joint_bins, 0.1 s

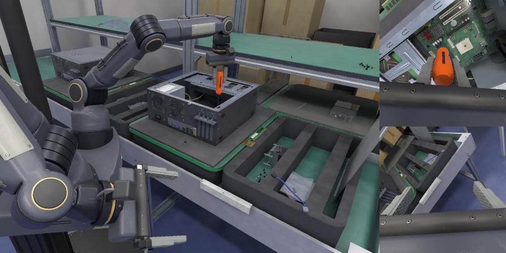R joints 5 -11 -52 127 60 51 87, 351 -385 307, 83 32 -47, 5 -87 -50, 110. L joints -33 58 -83 58 40 89 69, 584 274 326, 3 4 -100, -99 -13 -4, 32. Torso joints 486. Camera 334 -728 672, 11 87 -49, 99 -12 2

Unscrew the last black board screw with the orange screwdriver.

128 129 127 128 129 128 127 255 128 134 118 128 138 132 166 0 129
